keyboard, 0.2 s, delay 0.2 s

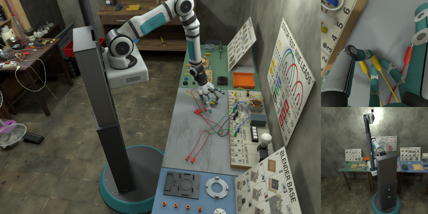R 266 997 1158, 42 87 -27, -73 50 47, 21, tips 0 -19 145, 103 -34 137, 11 15 145, -11 15 145, -101 -33 138. Base. Camera 1017, -5 66 75, 100 7 0

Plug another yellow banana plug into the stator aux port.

> a2 r1 w1 k4 l7 z2 index 1 0 -1
